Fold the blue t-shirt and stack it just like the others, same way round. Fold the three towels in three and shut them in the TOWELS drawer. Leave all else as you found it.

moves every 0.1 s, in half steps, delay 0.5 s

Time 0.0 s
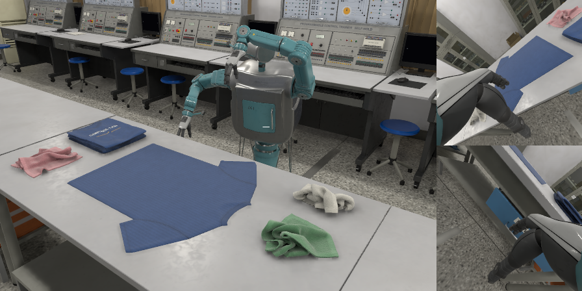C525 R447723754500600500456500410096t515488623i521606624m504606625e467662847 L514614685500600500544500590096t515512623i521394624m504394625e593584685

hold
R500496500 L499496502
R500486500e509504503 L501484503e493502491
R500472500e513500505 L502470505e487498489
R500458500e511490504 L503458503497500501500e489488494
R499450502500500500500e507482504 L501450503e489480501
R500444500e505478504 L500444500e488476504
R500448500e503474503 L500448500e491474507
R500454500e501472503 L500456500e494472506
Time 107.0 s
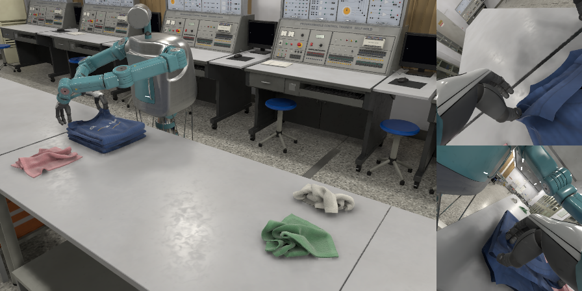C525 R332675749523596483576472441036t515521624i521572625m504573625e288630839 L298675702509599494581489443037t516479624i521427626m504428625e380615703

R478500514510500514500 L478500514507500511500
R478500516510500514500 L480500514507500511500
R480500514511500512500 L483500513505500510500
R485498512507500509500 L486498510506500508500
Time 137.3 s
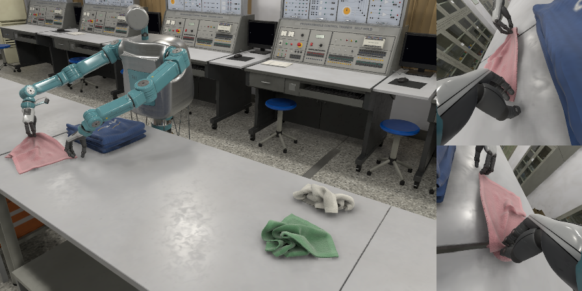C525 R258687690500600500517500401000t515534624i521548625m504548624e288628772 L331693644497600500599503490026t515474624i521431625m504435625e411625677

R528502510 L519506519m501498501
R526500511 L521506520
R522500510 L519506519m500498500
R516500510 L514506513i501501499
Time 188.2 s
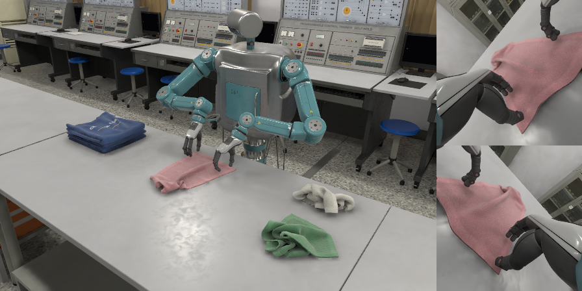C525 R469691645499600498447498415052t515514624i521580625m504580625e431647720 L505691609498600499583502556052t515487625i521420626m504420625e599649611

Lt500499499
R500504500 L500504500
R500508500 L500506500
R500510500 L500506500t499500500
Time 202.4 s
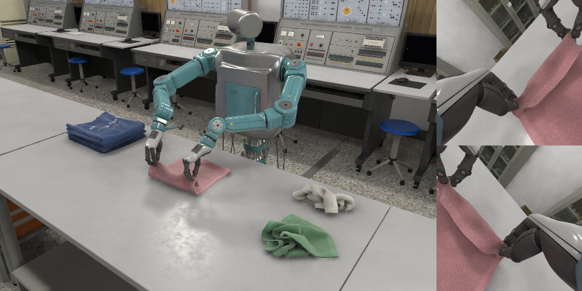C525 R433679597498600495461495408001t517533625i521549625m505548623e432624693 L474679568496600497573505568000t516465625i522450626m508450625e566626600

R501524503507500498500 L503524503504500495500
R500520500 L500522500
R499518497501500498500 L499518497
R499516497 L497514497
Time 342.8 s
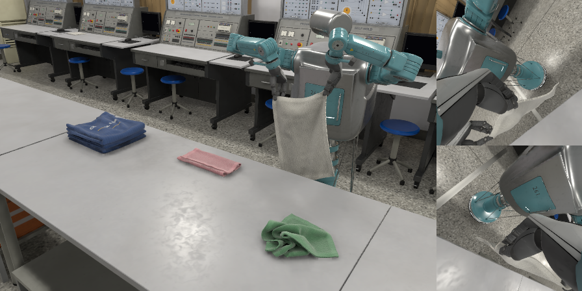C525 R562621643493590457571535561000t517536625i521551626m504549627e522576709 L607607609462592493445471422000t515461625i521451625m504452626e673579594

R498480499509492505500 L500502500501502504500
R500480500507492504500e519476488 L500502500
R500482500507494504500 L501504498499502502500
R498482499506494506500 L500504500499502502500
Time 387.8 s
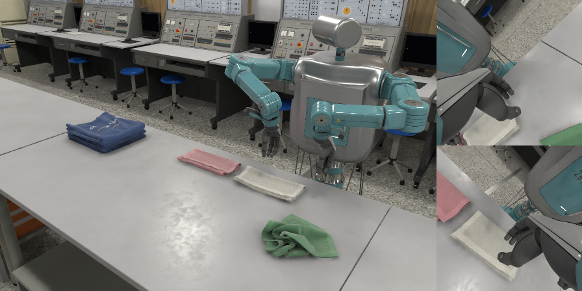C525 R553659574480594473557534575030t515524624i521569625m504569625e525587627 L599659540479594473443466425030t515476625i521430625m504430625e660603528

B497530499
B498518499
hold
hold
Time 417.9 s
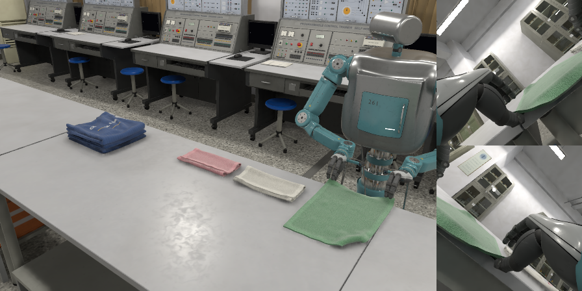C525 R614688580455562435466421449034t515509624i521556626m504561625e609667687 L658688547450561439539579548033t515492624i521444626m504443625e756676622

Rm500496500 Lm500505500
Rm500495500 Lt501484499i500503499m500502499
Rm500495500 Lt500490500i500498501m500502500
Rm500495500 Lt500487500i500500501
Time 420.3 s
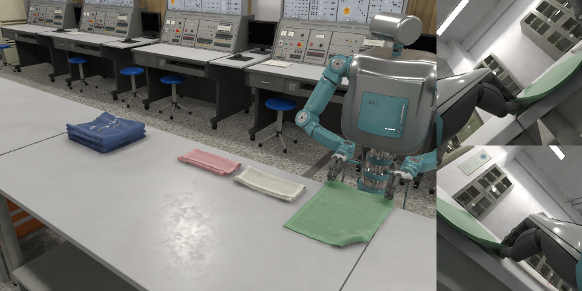C525 R614688580455562435466421449000t517535625i522548625m505547625e609667687 L658688547450561439539579548000t516468625i522452625m504454625e756676622

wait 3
R498488499503500497500 L501488498503500499500
R497476497506500496500 L499476496506502496500
R497468497506498494500 L498468495506502494500
R497466497508498494500 L498468495506502494500
R494462498509498493500 L498462495509502493500
R492456497509498493500 L498456495511502491500
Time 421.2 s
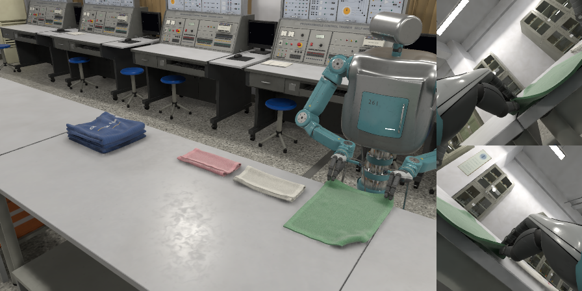C525 R614688580456563436465422448000t517535625i522548625m505547625e609667687 L658687546450562439539578548000t516467625i522452625m504454625e757676621

R495448496511498491500e478482484 L498448495512502489500
R495442496514500490500e476478477 L498442495514502490500
R496434499517500489500e479476469 L499436497515502488500
R498428499518500489500e479474463 L500430500517502487500
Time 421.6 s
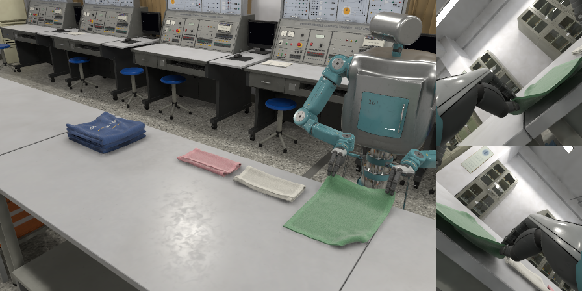C525 R613680579460568439462427443000t517535625i522548625m505547625e606665687 L658680545453567443543574552000t516467625i522452625m504454625e760673610

R500422500519500488500 L500422500518500485500
R500416500522500486500 L501416498519500483500
R500412500524498485500 L500412500521500482500
R501412503524498485500e488450430 L501410503521500482500
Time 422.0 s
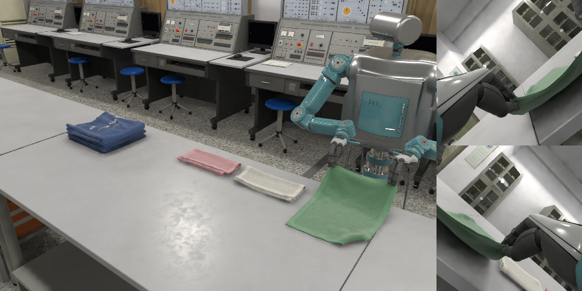C525 R613667579466578447457437435000t517535625i522548625m505547625e602661683 L658667545459577452551563558000t516467625i522452625m504454625e760668596

R504412506519500488500e490446431 L504410506520500484500
R506410508517500489500 L506412506518500485500
R507412511517500489500 L509414510515500486500
R508418513516500491500e497432442 L511418512513500487500e438432453
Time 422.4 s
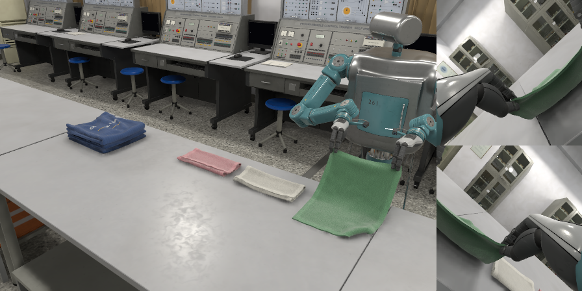C525 R613651579473587458452451427000t517535625i522548625m505546625e599654671 L658652545467586462557550565000t516467625i522452625m504454625e750662582

R512424515516500491500e476412458 L512424515513500487500e457422451
R512430515513500492500e453384477 L511430517512500489500e490402442
R511438517511500493500e449376495 L513440517511500491500e522388438
R512448519511502493500e461390503 L516448516509498493500e532392450
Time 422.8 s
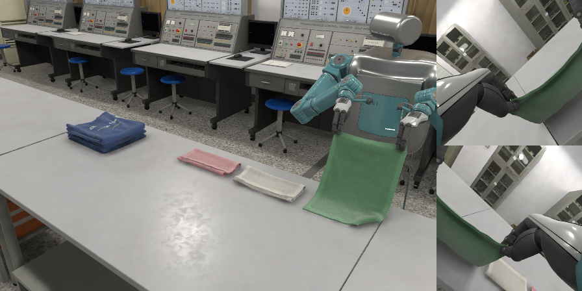C525 R614631582483594472449467421000t516535625i522548625m505546625e598642657 L660631548478594475562534571000t516468625i522452625m504454625e734651570

R514456522509500493500e475412504 L517454519508500494500e526408467
R514460520508500494500e485428506 L514460520508500494500e521422476
R513466517506500496500e490442505 L513468517508500494500e516436484
R512470515506500496500e494450504 L512472515506500496500e514446490
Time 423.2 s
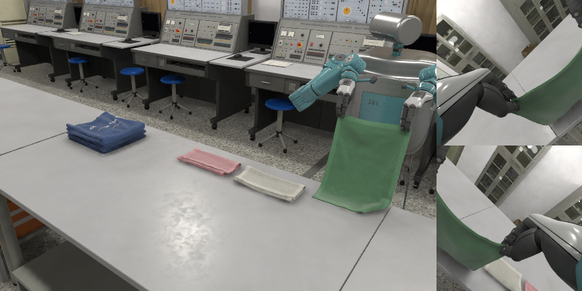C525 R617618585487597480447476418000t516535625i522548625m505546625e590620652 L662618551484597482564524573000t516468625i521452625m504454625e731631558

R512476515506500496500e496460505 L512476515505500498500e513456494
R510478514505500498500e498464506 L510478514503500497500e510462495
R505488510e499478504 L506486508e505476498
hold
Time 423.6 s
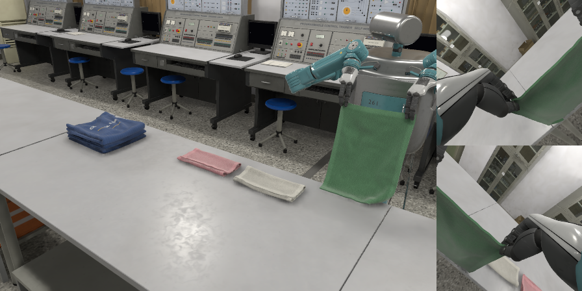C525 R620609590491599486446483418000t516535625i522548625m505546625e586604653 L666609556489599487565517575000t516468625i521452625m504454625e735614552

hold
L500500500502500501500
hold
hold
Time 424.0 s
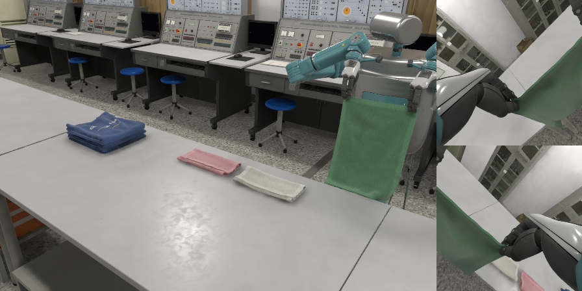C525 R622605593493599488446486417000t516535625i522548625m505546625e585596653 L668605558491599489565514575000t516468625i521452625m504454625e737606551

hold
hold
R501500498
hold
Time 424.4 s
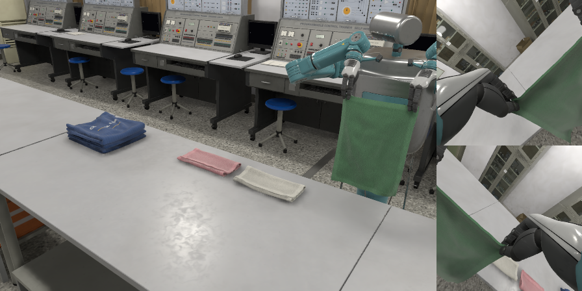C525 R622605592493599488446486417000t516535625i522548625m505546625e585596654 L668605558491599490565514575000t516468625i521452625m504454625e738606551

R501500498
hold
hold
hold
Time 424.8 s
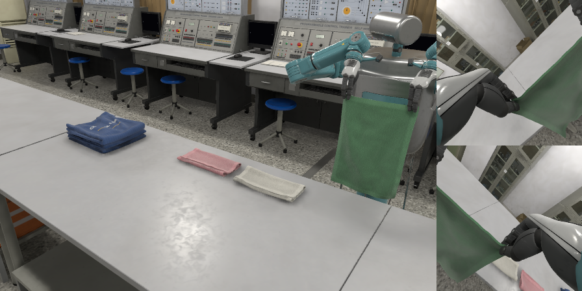C525 R622605592493599488446486417000t516535625i522548625m505546625e585597653 L668605558491599490565514575000t516468625i521452625m504454625e737606551

hold
hold
hold
hold
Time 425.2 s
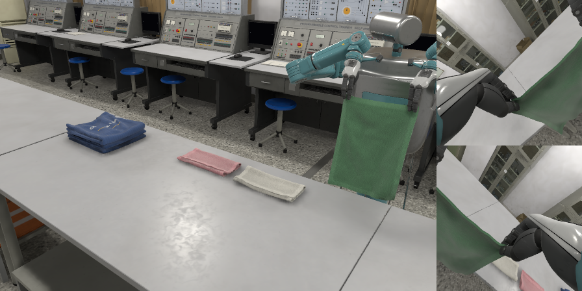C525 R622605592493599488446486417000t516535625i522548625m505546625e586596653 L668606558491599490565514575000t516468625i521452625m504454625e737606551

hold
hold
hold
hold
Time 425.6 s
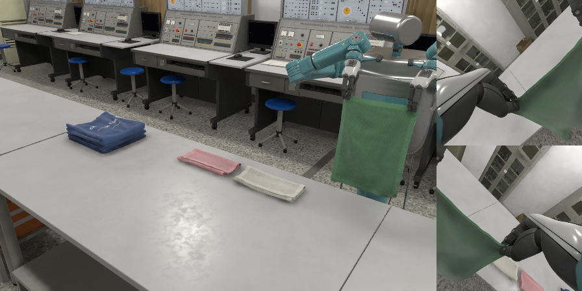C525 R622605592493599488446486417000t516535625i522548625m505546625e586596653 L668606558491599490565514575000t516468625i521452625m504454625e737606551

hold
hold
hold
hold
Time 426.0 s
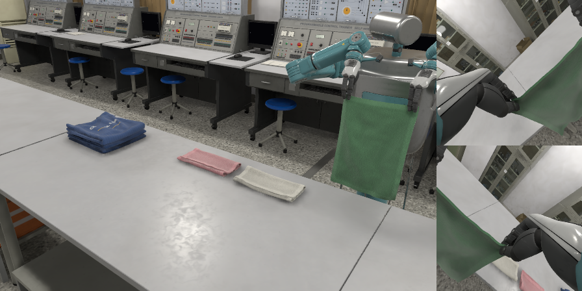C525 R622605592493599488446486417000t516535625i522548625m505546625e586596653 L668606558491599490565514575000t516468625i521452625m504454625e738606551

hold
hold
hold
hold
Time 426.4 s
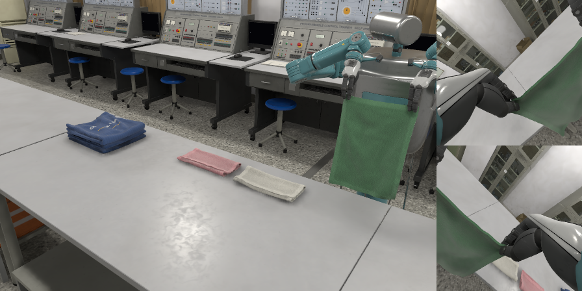C525 R622605592493599488446486417000t516535625i522548625m505546625e586596653 L668606558491599490565514575000t516468625i521452625m504454625e738606551

hold
hold
hold
hold
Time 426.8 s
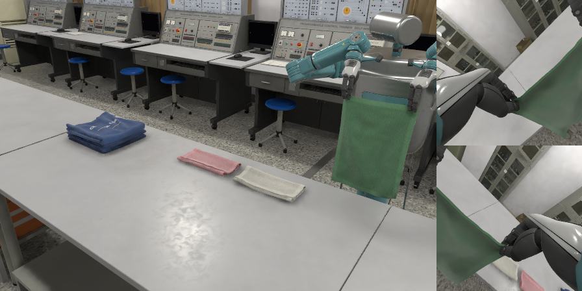C525 R622605592493599488446486417000t516535625i522548625m505546625e586596653 L668606558491599490565514575000t516468625i521452625m504454625e738606551

hold
hold
hold
hold
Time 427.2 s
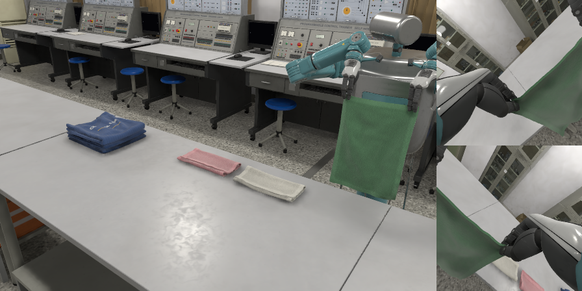C525 R622605592493599488446486417000t516535625i522548625m505546625e586596653 L668606558491599490565514575000t516468625i521452625m504454625e738606551

hold
R502508501 L500508500
R502518501e492500510 L500518500498500499500e515502499
R501524498497500501500e488498515 L500522500497500501500e523500500
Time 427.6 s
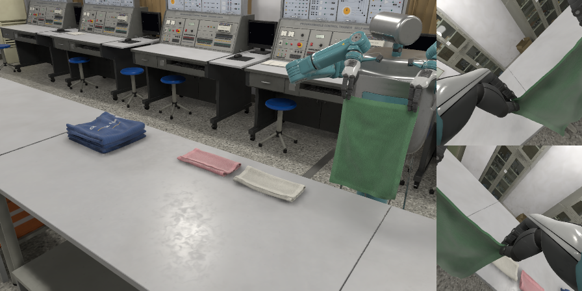C525 R622605592493599488446486417000t516535625i522548625m505546625e586596653 L668606558491599490565514575000t516468625i521452625m504454625e738606551

R500522500e491500514 L500522500e523500500
R500524500e492502512 L501526498e519504500
R499526497e492502512 L499528497e522502499
R499530497497500501500e491498514 L497530497497500501500e523500500
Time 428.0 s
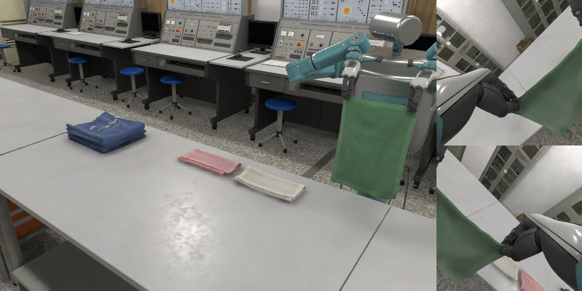C525 R622608592492599488446486417000t516535625i522548625m505546625e585597654 L668608558491599489565515575000t516468625i521452625m504454625e739606551

R499530497e490492516 L499528497e525496500
R499532497497498501500e490490516 L499532497499500502500e527498501
R498534495e493490514 L498534495499500502500e523506502
R496538494497500501500e494494513 L496538494497500501500
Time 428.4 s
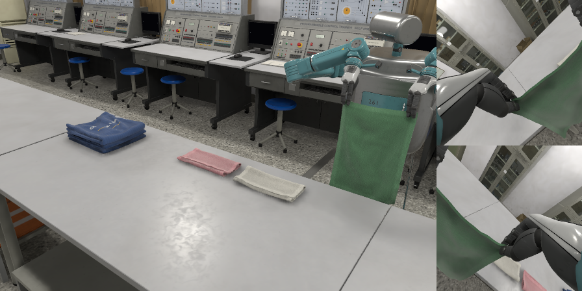C525 R622613592492599487446485417000t516535625i522548625m505546625e583597656 L668613557490599488565515575000t516468625i521452625m504454625e743607551

R496540492e496506507 L494540494497500503500
R496542492497500501500e497518503 L494542492497500503500
R494544492497500503500e497524503 L495544490497500503500
R494546492495500502500e496526505 L493546489497500503500
